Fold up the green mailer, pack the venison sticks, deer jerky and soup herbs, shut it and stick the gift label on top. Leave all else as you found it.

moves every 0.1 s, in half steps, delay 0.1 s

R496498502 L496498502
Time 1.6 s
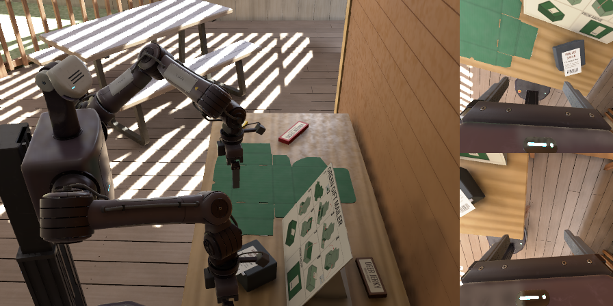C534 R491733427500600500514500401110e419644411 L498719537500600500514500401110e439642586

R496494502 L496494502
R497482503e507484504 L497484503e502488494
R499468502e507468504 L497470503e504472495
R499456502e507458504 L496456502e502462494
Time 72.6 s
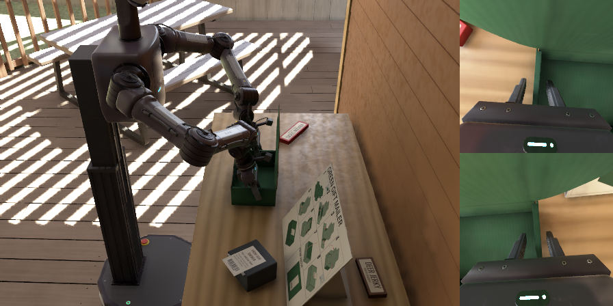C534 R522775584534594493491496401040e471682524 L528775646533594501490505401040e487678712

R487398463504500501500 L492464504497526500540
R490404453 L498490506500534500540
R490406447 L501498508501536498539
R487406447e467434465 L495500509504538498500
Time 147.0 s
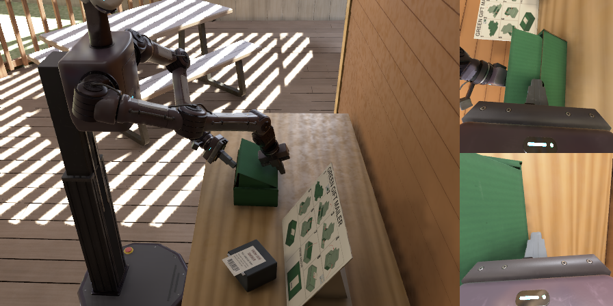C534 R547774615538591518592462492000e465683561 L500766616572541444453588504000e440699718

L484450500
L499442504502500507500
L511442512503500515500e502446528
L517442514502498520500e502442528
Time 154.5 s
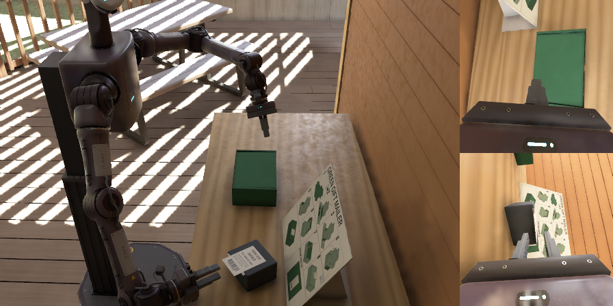C534 R486771488588500548500400500030e403717506 L532741628519586452404526509000e462672710

R499494507
R499496504
L497500503
hold
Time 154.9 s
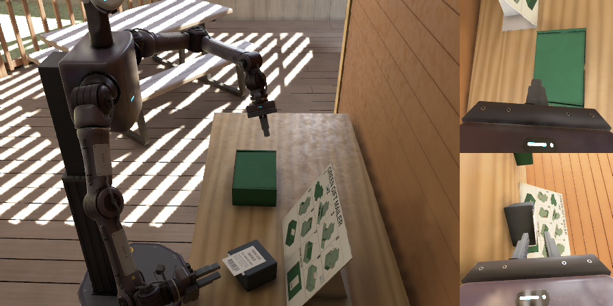C534 R486770488588500548500400500030e403717506 L532741629519586452404526509000e462671710

R500498503
R521500512e511496499
R543502523e518490494
R545502525e516488490
R536500520499502502500e512486486
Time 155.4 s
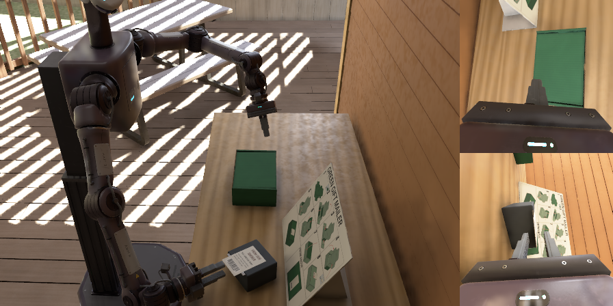C534 R491771491588499548500400499030e405716506 L532741629519586452404526509000e462671710

R518498513e508490491
Re504498498
hold
R499498502500500500470
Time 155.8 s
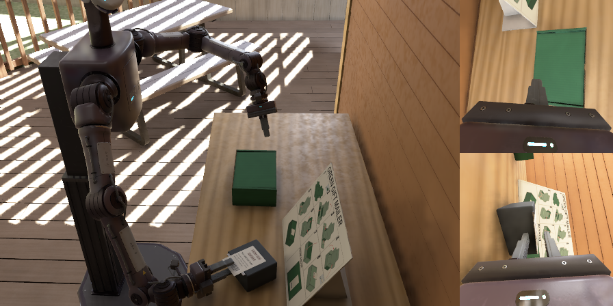C534 R496771493588500547500400500030e406714504 L532742629519586452404526509000e462671710

R499498502
hold
hold
hold
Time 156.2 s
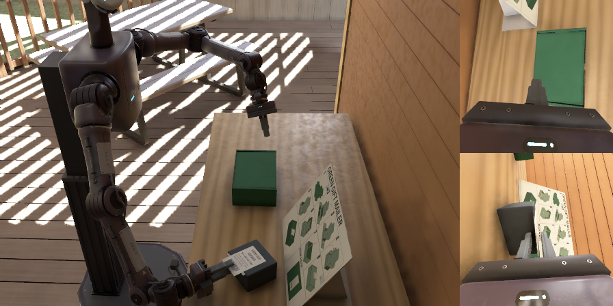C534 R496771493588500548500400500011e406714504 L532742629519586452404526509000e462671710

hold
R497496503
R499482502e493476474
R499466502e483452449
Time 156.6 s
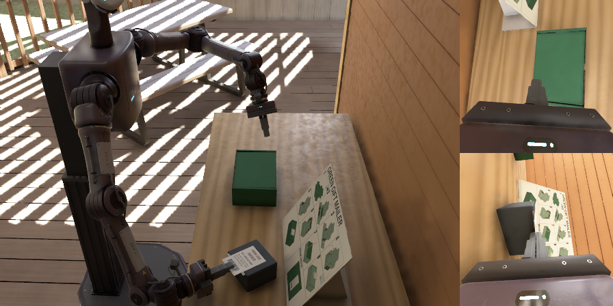C534 R496771493588500547500400500000e406714504 L532742629519586452404526509000e462671710

R494450500e476432435
R490438497e476424438
R488432498e478424448
R490432499
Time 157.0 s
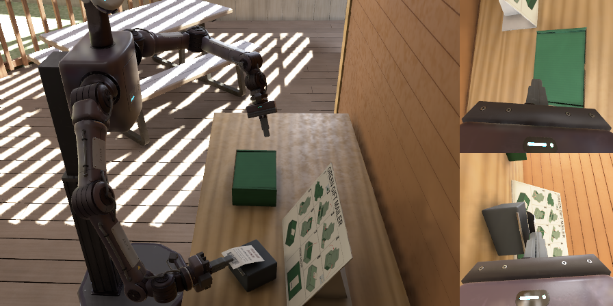C534 R495761492588500547500400500000e401700491 L532742629519586452404526509000e462671710

R492454501
hold
R499496502
hold
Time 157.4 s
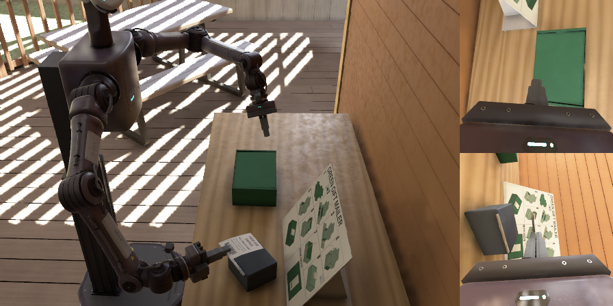C534 R494752492588500547500400500000e398689485 L532742629519586452404526509000e462671710

hold
hold
R504496545500506500500 L492508460
R512496586499512502500 L490518416
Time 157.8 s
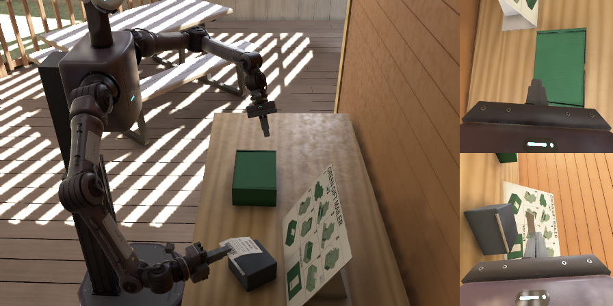C534 R494752492588500547500400500000e398689485 L532742629519586452404526509000e462671710

R513498600500514503500 L488522396
R513498600500514503500 L490520406
R513498600499512502500 L491512445
R512496601497512503500 L494502485
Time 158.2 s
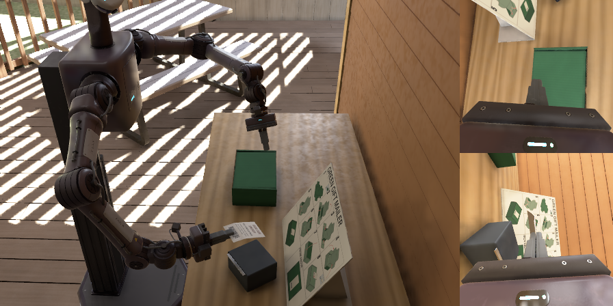C534 R497752512592501538502400499000e397685483 L530746609518586452404526509000e469676698

R510494603497514503500
R512494601500514503500
R513498600500514503500e526544522
R513498597500514503500
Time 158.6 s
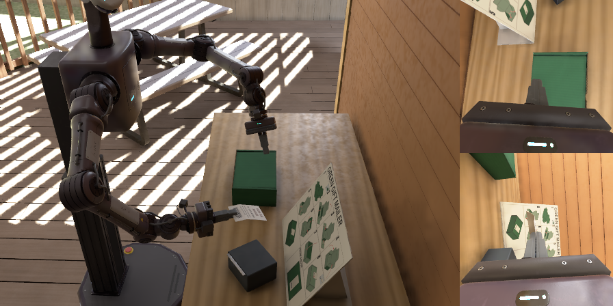C534 R500751534596504529504400500000e399689485 L530747607519586452404526508000e469676697

R513498597499512502500
R511498598499512502500
R511498598500514503500
R511496598500514503500
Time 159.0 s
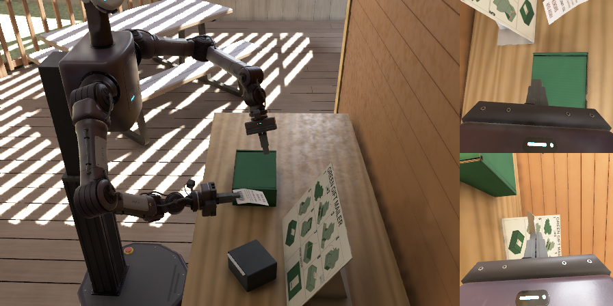C534 R504752555598506519506400500000e405702493 L530747607519586452404526509000e469676697

R511496598499514502500e535570574
R511498598499514502500e536568585
R511498598500514503500e530564595
R511496598500514503500e526558603
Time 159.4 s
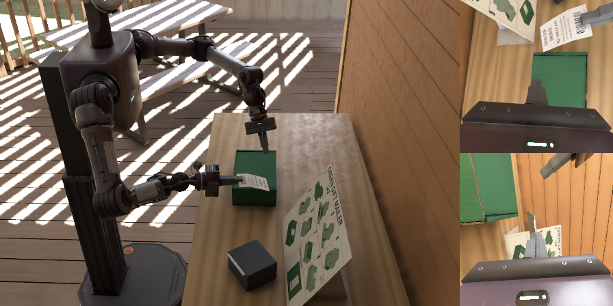C534 R507751576599507508507400500000e411717508 L530747607519586452404526509000e469676697

R511496598499514502500e511554614
R510496597499514502500e497550625
R510498597500514503500e482542634
R509498589500512503500e476530631
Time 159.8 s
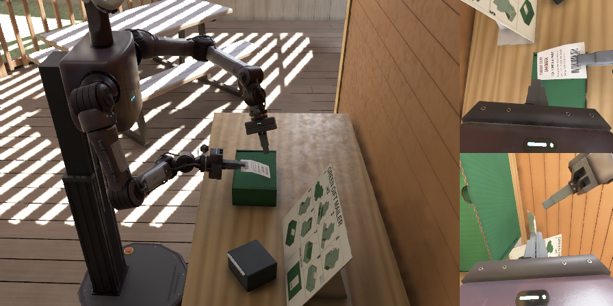C534 R510751598600509497509400500000e413729533 L530747607519586452404526509000e469676697

R503498555500508503500e482512584
R499498517
hold
hold
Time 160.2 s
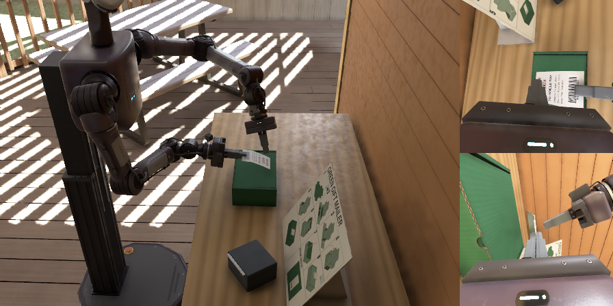C534 R511751611599511491511401499000e410733552 L530747608519585452404526508000e469676697

hold
L497498500
R497500497 L497498497
hold
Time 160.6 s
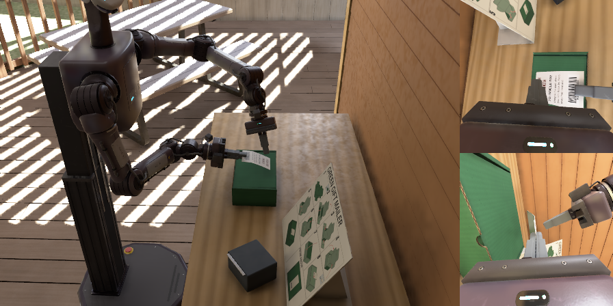C534 R511751611599511491511401499000e409733552 L530747607519586452404526509000e469676697

hold
hold
R496526499500500497500 L498520499
R496552499 L498544499
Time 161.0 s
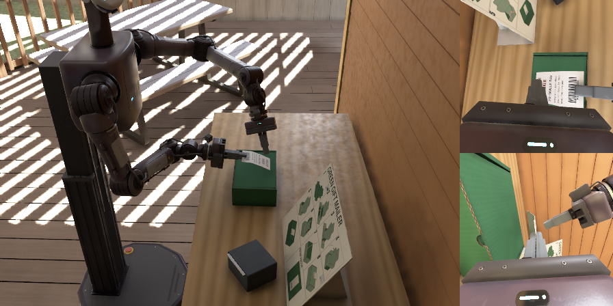C534 R511751610599511491511401499000e409733551 L530747607519586452404526508000e469676697

R497550500 L496556499e499520489
R500536500 L497554497e500518487
R498530499 L498552499e499522486
R497528497 L496550499e499522486
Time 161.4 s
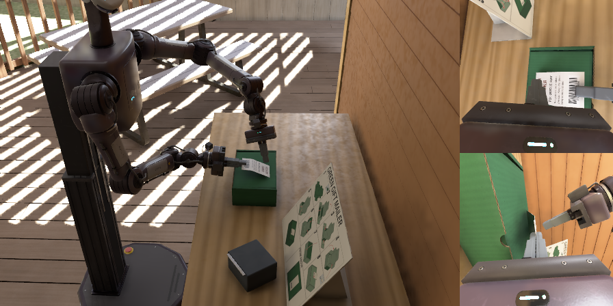C534 R511761610599510491510400499000e409733555 L530758607519586452404526509000e469680695

R497516497 L497544500
L497538500
R498498499 L498522499
R498498499500500500514
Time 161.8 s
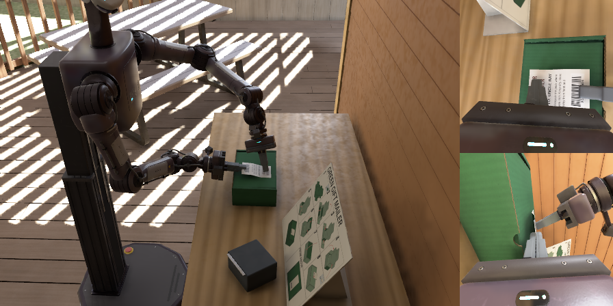C534 R511765610599510491510400499000e408733556 L530768607519585451404526509000e468684693

hold
hold
hold
hold
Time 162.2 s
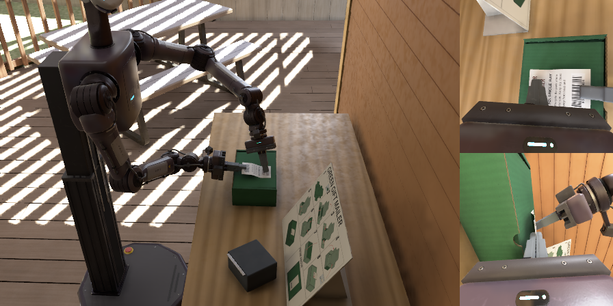C534 R511765610599510491510400499001e408733556 L530768607519585451404526508000e468684693

hold
R496500499
R476498501
R456498502
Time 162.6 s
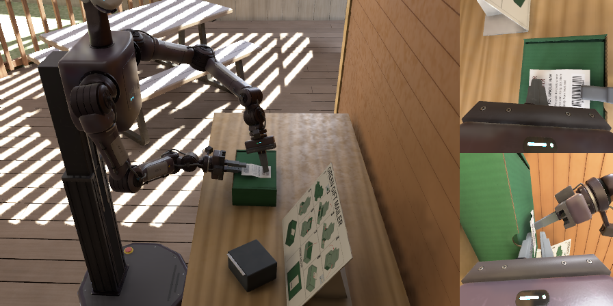C534 R511765610599510491510400499014e408733556 L530768607519585451404526508000e468684692

R441496505
R438494500502498501526e459506487 L497506500
R440474475e439504467 L492494501
R443454452e426502451 L480482502
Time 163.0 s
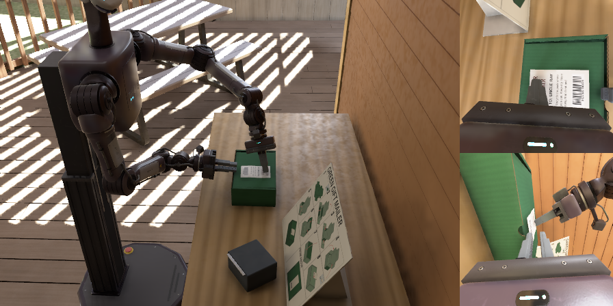C534 R500764611599510492510401499014e402734554 L530768606519585451404526509000e469685692

R464464462e450498466 L459482502
R486484486500500497500 L445492503
L461512503
L487526503
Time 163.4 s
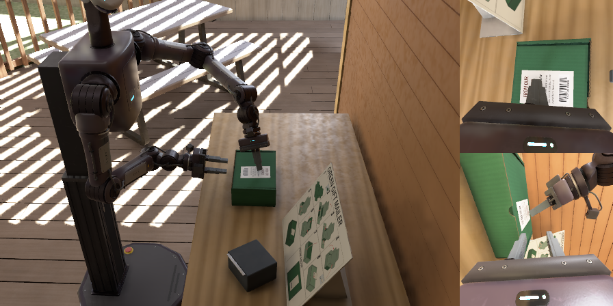C534 R493758604599510492510401499040e391734546 L522765607519586452404526508000e466684698

L498520499
L497506497
L491494498
L480482499
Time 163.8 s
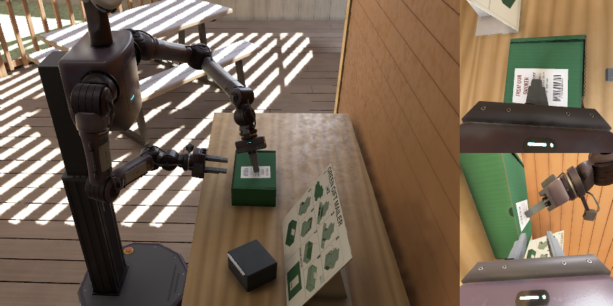C534 R493758605599510492510400499040e391734547 L521768608519585451404526508000e465685698

L460482501
L446492505
L461512503
L487524500
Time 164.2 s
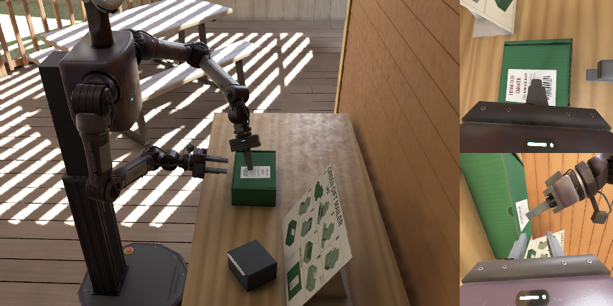C534 R493758604599510492510400499040e391734547 L513766608519586452404526509000e463685703

L497520497
R500500497 L498510499
hold
hold
hold
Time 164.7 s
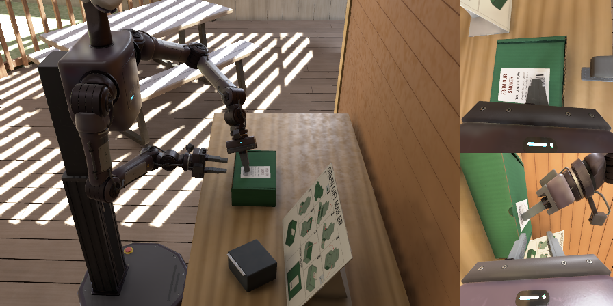C534 R493758604599510492510400499040e391734547 L512768608519585451404526508000e462687703

hold
R500500497
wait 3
R488478474500500500520 L494468500502498501540
R476458448 L489428509502498501540e501462524
R468450439e461486441 L480418533498500499540
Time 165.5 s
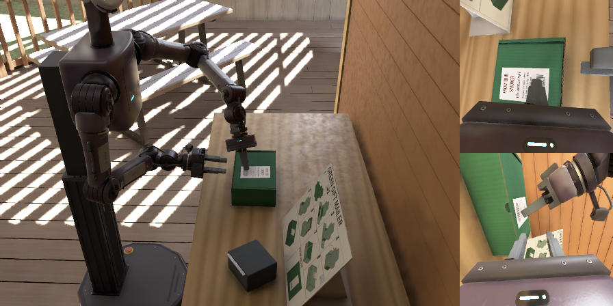C534 R492755601599510492510401499040e390734544 L512764609519585452404526508000e462686704

R466448440e456482447 L464436561500502500540
R468448442 L459446580500500500540
R473454446 L461452587500500500532
R484472466 L462454586
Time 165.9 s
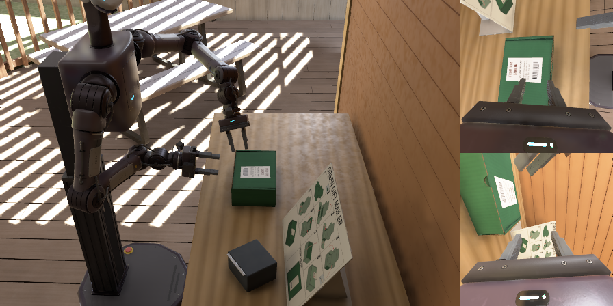C534 R485744588599510492510401499060e382730530 L504750623519585452404526508049e455677717

L466458578
L477474549
hold
hold
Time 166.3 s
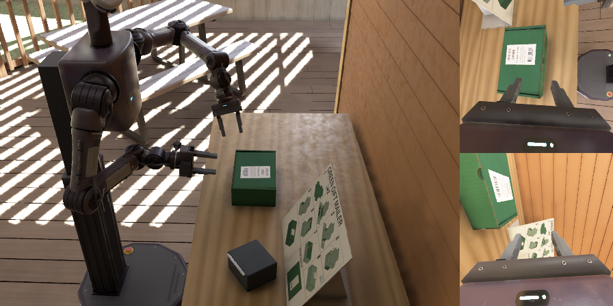C534 R484742585599510492510400499060e381728526 L498743637519585452404526508060e442671729

hold
hold
hold
R494498500
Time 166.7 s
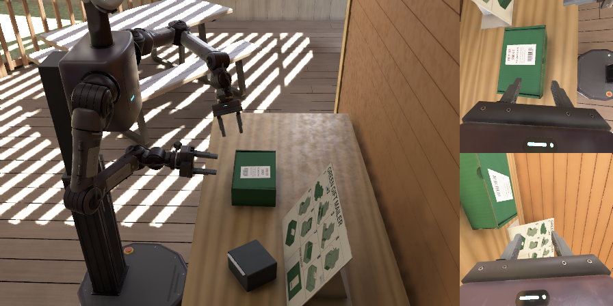C534 R484742585599510492510400499060e381728526 L499743636519585452404526508060e442671729

hold
R496500499 L498498499
hold
hold
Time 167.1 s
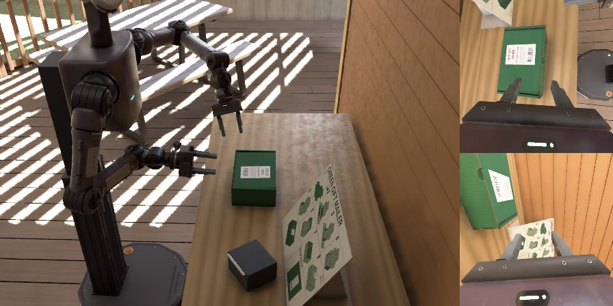C534 R483742585599510492510400499060e380728526 L499743636519585452404526508060e442671729

hold
hold
hold
hold
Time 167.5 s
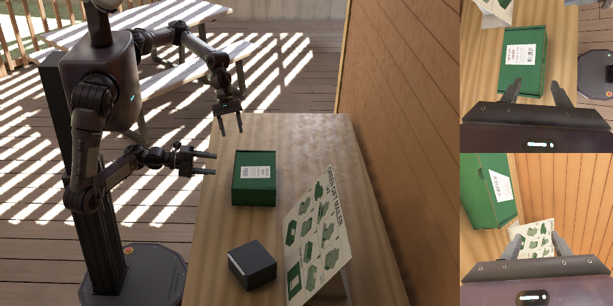C534 R483742585599510492510400499060e380728526 L499743636519585452404526508060e442671729

hold
hold
hold
hold
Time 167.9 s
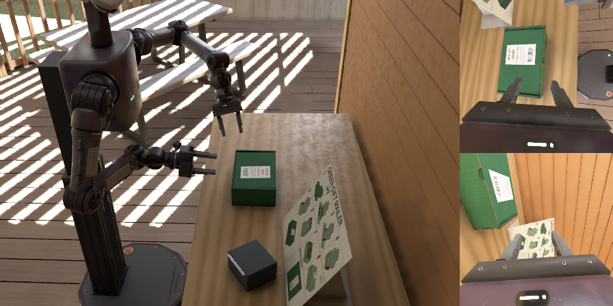C534 R483742585599510492510400499060e380728526 L499743636519585452404526508060e442671729

done
